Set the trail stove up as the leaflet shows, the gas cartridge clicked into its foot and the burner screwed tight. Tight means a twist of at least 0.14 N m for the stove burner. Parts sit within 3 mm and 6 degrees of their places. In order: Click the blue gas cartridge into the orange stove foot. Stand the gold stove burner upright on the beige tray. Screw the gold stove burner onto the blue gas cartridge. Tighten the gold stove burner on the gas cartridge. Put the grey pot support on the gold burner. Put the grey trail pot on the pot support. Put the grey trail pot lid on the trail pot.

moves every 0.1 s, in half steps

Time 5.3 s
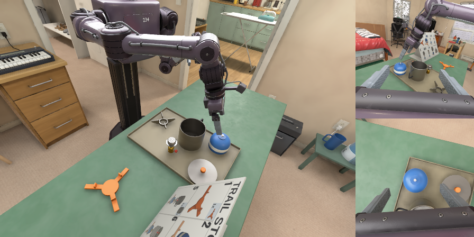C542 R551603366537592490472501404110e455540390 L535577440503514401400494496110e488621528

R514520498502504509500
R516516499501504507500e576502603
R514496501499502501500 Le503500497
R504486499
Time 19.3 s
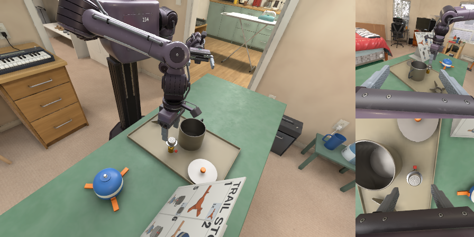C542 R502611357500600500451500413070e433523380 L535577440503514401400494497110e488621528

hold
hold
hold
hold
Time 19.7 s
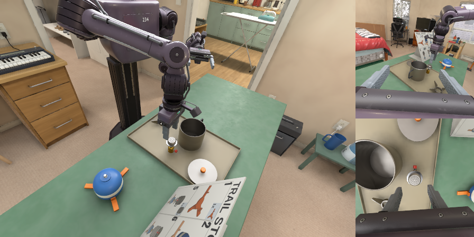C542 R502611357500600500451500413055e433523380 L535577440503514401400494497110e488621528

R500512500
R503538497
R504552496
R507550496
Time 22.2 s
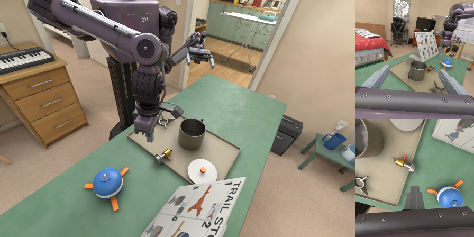C542 R484604340501600500479500402000e421518377 L534577440503514401400494497110e488621528

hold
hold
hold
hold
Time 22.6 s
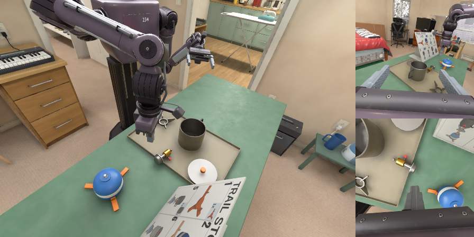C542 R485604340500600500479500402000e421518377 L535577440503514401400494497110e488621528

R500512500509538495540
R506524497517578492540
R507532496522592494540
R506530497524592497540
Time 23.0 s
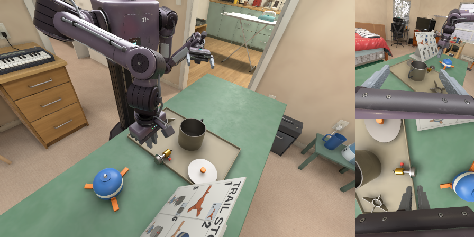C542 R486608340506599510438511422012e421525375 L535577440503514401400494497110e488621528

R504530499527590500540e510534493
R504528499528590502536
R507526499529590506500e516536497
R506528497533590510500e526540499
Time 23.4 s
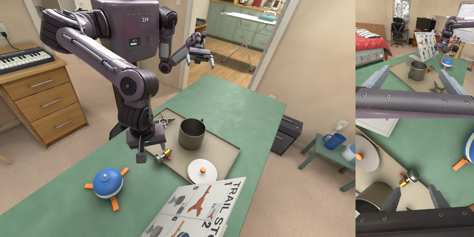C542 R487615339516596524403520483062e422532373 L535577440503514401400494497110e488621528

R506530497536586513500e534536502
R507530499537584515500e537536505
R507526499539584516500e539542508
R504524499537578518500e542544511
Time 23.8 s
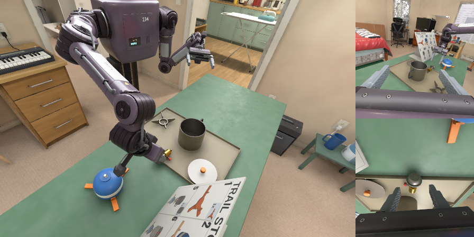C542 R489622337527588538418501557062e429540374 L535577440503514401400494497110e487620528

R501516501525546513500e532530512 Le506504497
hold
R498496504500502500500
R498496504
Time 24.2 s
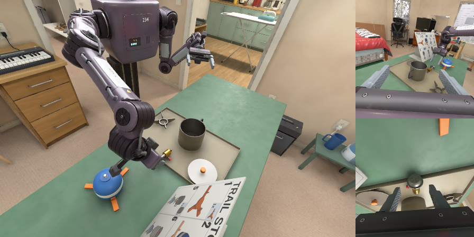C542 R490624337529586541426493567062e432544375 L535577440503514401400494497110e488621528

hold
hold
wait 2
R498498507
hold
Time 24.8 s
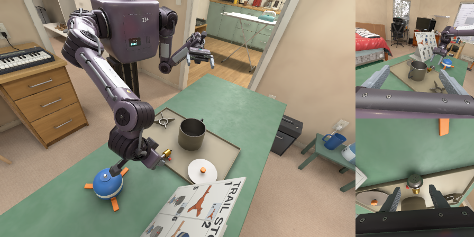C542 R490624337529586541426493567062e431544375 L535577440503514401400494497110e488621528

hold
hold
R505522514
R510546523
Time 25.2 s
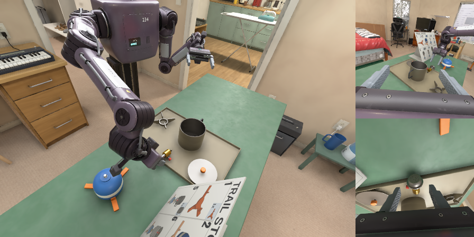C542 R490625338529586541426494567062e431545375 L535577440503514401400494497110e488621528

R510550526
R509538519
R504520513
hold
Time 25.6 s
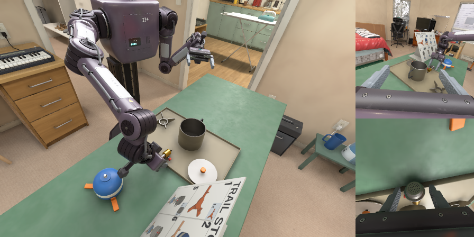C542 R493634342529586541426493567062e430550375 L535577440503514401400494497110e488621528

R498498504
hold
R498498504500498500460
R498498504500498500460
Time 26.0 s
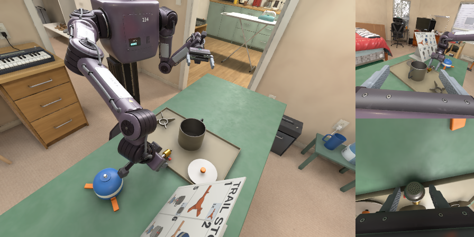C542 R492634342529586541425493566062e431550375 L535577440503514401400494497110e488621528

R498498504500500500460
hold
R497498503500500500460
R498498504500500500490
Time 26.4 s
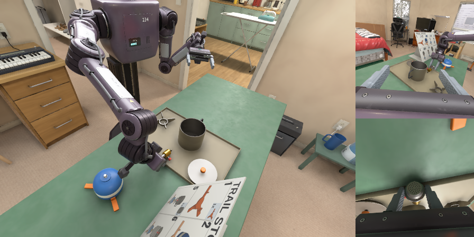C542 R493634342529586542425493566044e431550375 L535577440503514401400494497110e488621528

R498494504499500501490
R497478503500500500490
R496462501499498499500
R496456501485488489500
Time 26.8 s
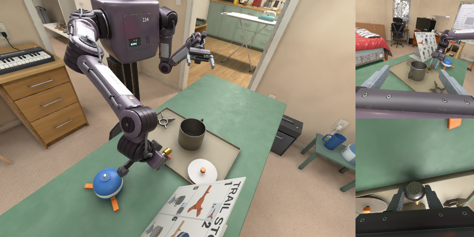C542 R492630341529587541425494566044e430547375 L535577440503514401400494497110e488621528

R500458503471476480500
R500466503458464471500
R505478506445456466500
R511484509438452467500
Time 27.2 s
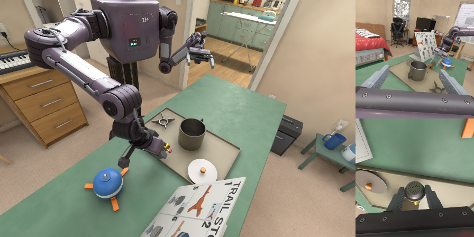C542 R493624341538590522413527541044e407544370 L534577440502514401400494497110e488621528

R513488515435450470500e420490504
R512492516432450475500e430492506
R511492515430450479500
R509494513429452486500
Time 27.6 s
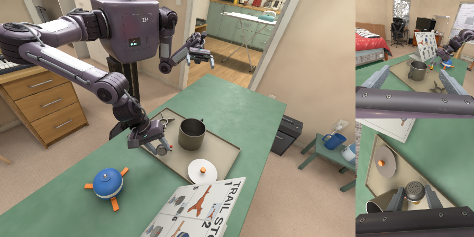C542 R495622344552585493415551486044e390542371 L534577440503514401400494497110e488621528

R509492513427456490500
R508494515424458496500
R508492515421460498500
R508492515420462504500e491504502
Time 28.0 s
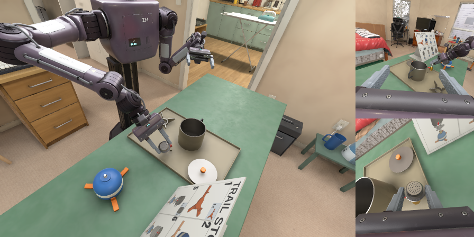C542 R498621346562571466430530435044e383544373 L535577440503514401400494497110e488621528

R506492513423466507500e500506497
R505494509450480504500e503508497
R500498506482494500500e503506497
hold
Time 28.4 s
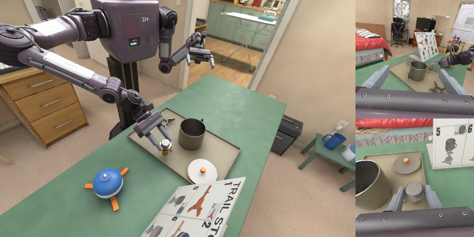C542 R499620348566557452441500419044e383545373 L535577440503514401400494497110e488621528

hold
hold
hold
R500498500
R501496499
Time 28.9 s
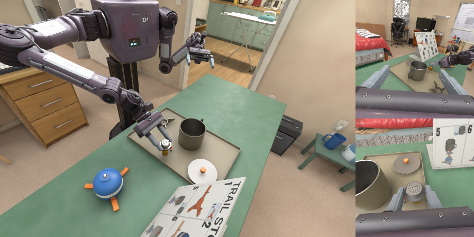C542 R499620348566557452441500419044e383545373 L535577440503514401400494497110e488621528

hold
hold
hold
R500508503499500501500
R500518503500500503500
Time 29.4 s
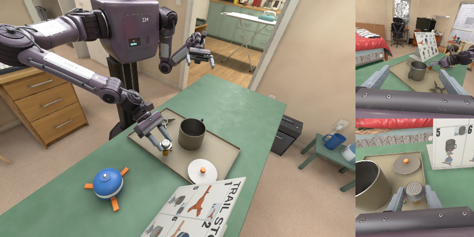C542 R499621348566557452441500419044e384545372 L534577440503514401400494497110e488621528

R499518501500500503500
R499510501
R500506503
R500506503
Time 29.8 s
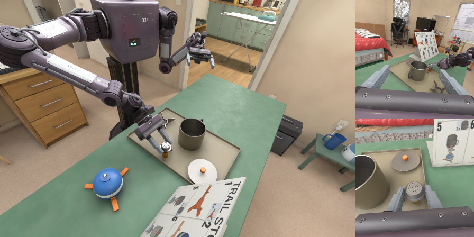C542 R499624348566558452442499419044e385546372 L535577440503514401400494497110e488621528

hold
hold
hold
R499502501500500500517
hold
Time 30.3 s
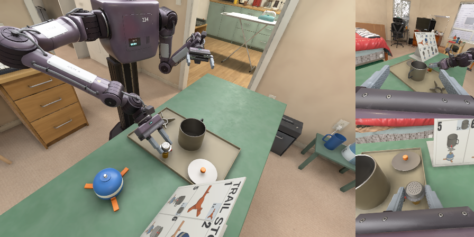C542 R499624348566558452441499419044e385546372 L535577440503514401400494497110e488621528

hold
hold
hold
hold
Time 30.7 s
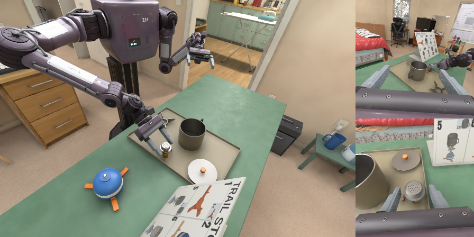C542 R499625348566558452441499419061e385546372 L535577440503514401400494497110e488621528

hold
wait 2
R493466507
R487440512501498504500
R489450512506494519500
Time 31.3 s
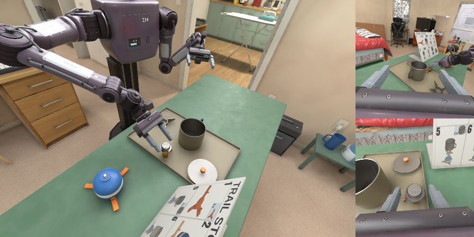C542 R498618349565559452442499419061e382544373 L535577440503514401400494497110e488621528

R494474508514490536500
R497486503517488546500e563450489
R497490500520486549500
R497492500521486551500
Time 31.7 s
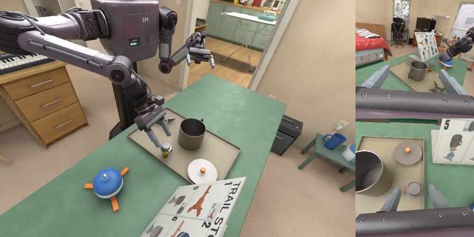C542 R496614349548581466451492413061e392535371 L535577440503514401400494497110e488621528

R497490503523484549500
R499488501523482547500
R499490501524482545500
R499490501527482545500
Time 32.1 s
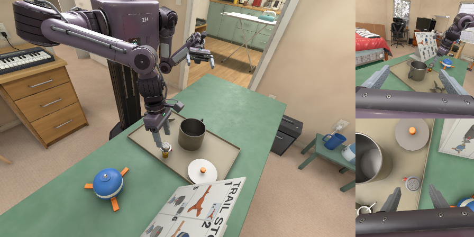C542 R496613349523596484464493407061e412528372 L535577440503514401400494497110e488621528

R499488501526482541500e627478537
R500490503516490524500e586484530
hold
hold
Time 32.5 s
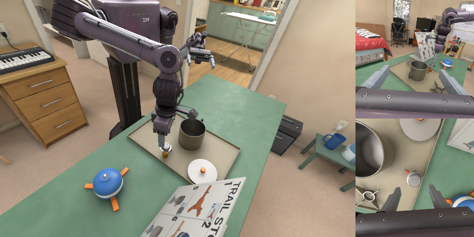C542 R496611349500600500474500403061e429524378 L535577440503514401400494497110e488621528

hold
R500500500
hold
R501514501500500500494
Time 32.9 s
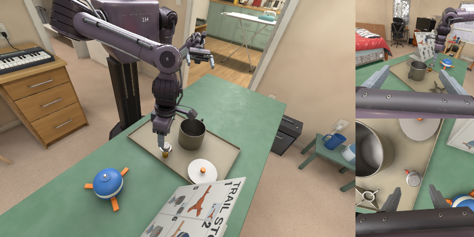C542 R496611349500600500474500403061e429525378 L535577440503514401400494497110e488621528

R506538500
R507550499
R507548499
R504532499
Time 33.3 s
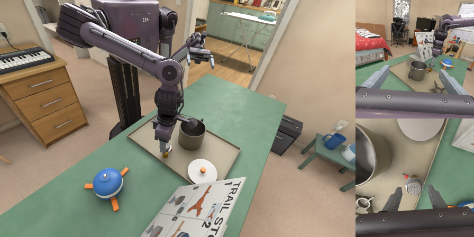C542 R498621348500600500474500403055e432530377 L535577440503514401400494497110e488621528

R500512500
hold
R497498503
hold
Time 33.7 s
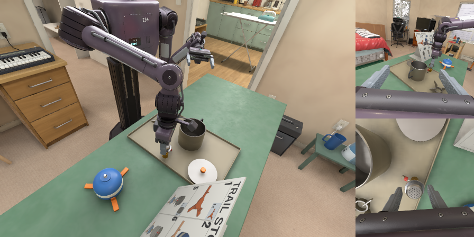C542 R498622348500600500474500403055e432531377 L535577440503514401400494497110e488621528

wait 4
R497498503
hold
hold
R499500501500500500460
R499500501500500500460
R497498503500500500460
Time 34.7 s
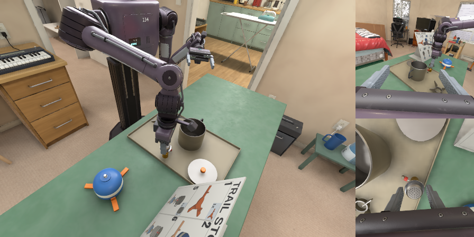C542 R498623348500600500474500403043e432531377 L535577440503514401400494497110e488621528

R497498503500500500460
R499498501500500500465
hold
R499496501
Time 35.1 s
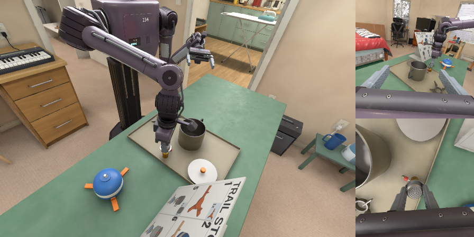C542 R498623348500600500474500403034e433531377 L535577440503514401400494497110e488621528

R497478503
R494456500500498500500
R477438486500490500500
R456430469500482500500
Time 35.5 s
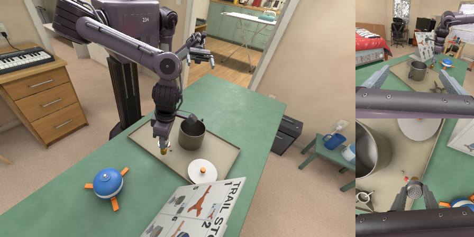C542 R495613346500600500479500402034e430526377 L535577440503514401400494497110e488621528

R437438454500476500500
R425452446500474500500
R418464442500476500500
R417468440500476500500
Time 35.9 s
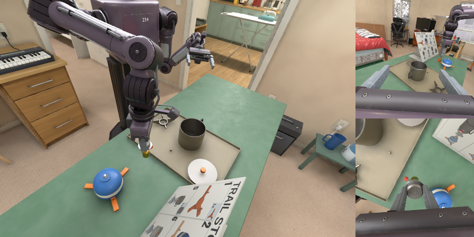C542 R479603334500600500498500400034e419520376 L535577440503514401400494497110e488621528

R416470439499474501500
R417472440499474501500
R421476442500476500500
R425480446500478500500
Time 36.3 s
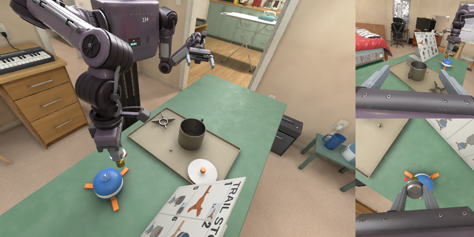C542 R461598320500600500517500401034e412518376 L534577440503514401400494497110e488621528

R435484454499480501500
R448486463499484501500
R471492480
R492496497
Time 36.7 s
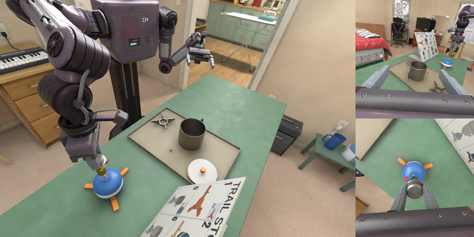C542 R452596313500600500526500403034e410518376 L534577440503514401400494497110e488621528

hold
R500498506500498500500
hold
hold
hold
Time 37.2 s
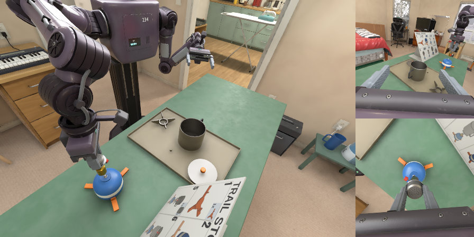C542 R452596313500600500527500404034e410518376 L534577440503514401400494497110e488621528

hold
R501496504
hold
R501498504
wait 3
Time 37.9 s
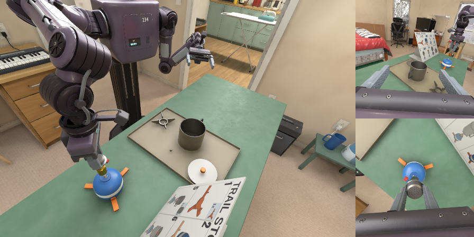C542 R452596313500600500527500404034e411518376 L534577440503514401400494497110e488621528

R500510506
R500520506
R500522506
R501518504
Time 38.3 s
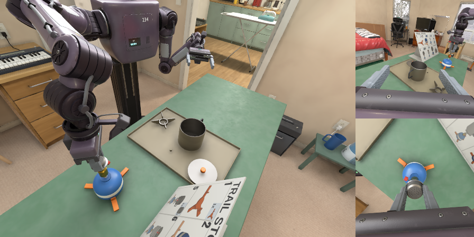C542 R452599314500600500527500404034e410519375 L534577440503514401400494497110e488621528

R498514504
R498508504
R498506504
R500506503
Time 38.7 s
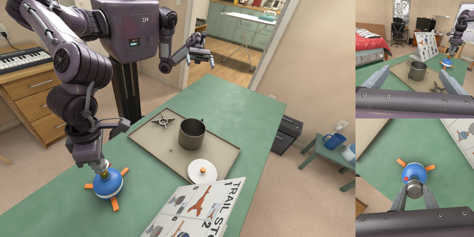C542 R452602314500600500527500404034e409520374 L534577440503514401400494497110e488621528

R500506503
R500504503
R500506503
hold
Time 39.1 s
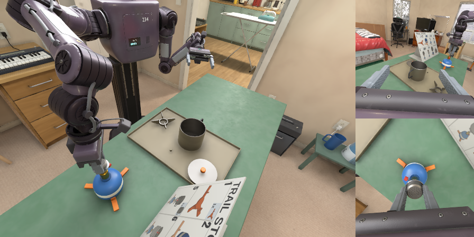C542 R452603314500600500527500404034e409521374 L534577440503514401400494497110e488621528

hold
R500504503500544500500e504504499
R500502503500588500500
R499502501500604500500
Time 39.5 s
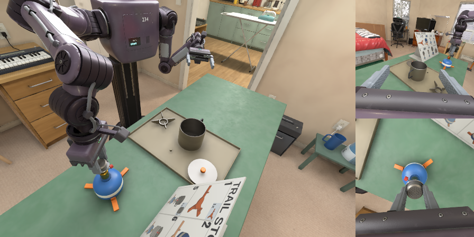C542 R452603314499600500485500401034e409521374 L535577440503514401400494497110e488621528

R499502501500606500500
R500502503499606499500
R500502503499606499500
R499502501499606499500e503510497
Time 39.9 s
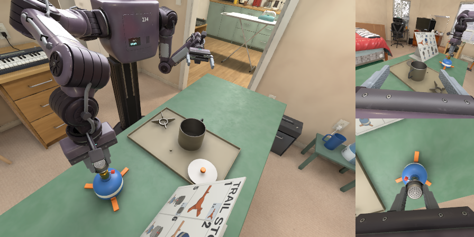C542 R452603314500600500419500441034e409525373 L534577440503514401400494497110e488621528

R500502503500606500500
R500502503500604500500e506502500
R500502503499604499500
R500502503499606499500e503500500
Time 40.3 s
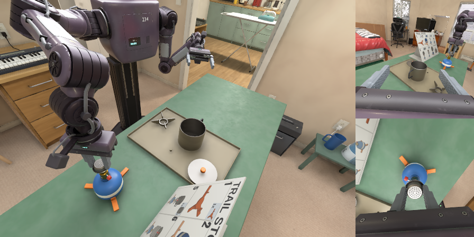C542 R452603314500600500401500516034e408526373 L534577440503514401400494497110e488621528

R500502503499606499500
R500502503500604500500e504500502
R500502503500604500500
R500502503499606499500e504500499
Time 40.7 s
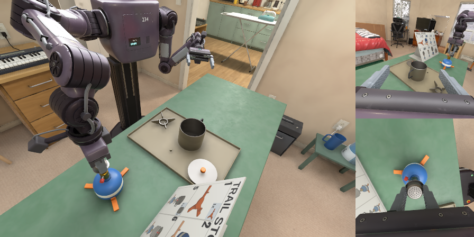C542 R452603314499600500435500576034e409525373 L535577440503514401400494497110e488621528

R500502503499606499500
R501502501499604499500e504504499
R501502501499604499500
R501502501499604499500e507500499
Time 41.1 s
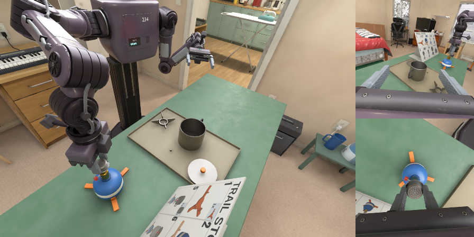C542 R452603314500600500508500600034e408526373 L534577440503514401400494497110e488621528

R500502500499604499500
R501502501500604500500e507498502
R501502501500606500500
R500502503499606501500e503504500
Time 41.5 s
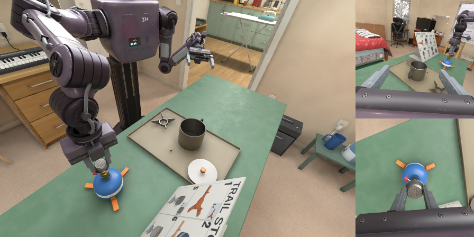C542 R452603314500600500583500556034e409525373 L535577440503514401400494497110e488621528

R499502501499604499500
R499502501500604500500e506502500
R499500501500604500500
R499500501500606500500e504506499
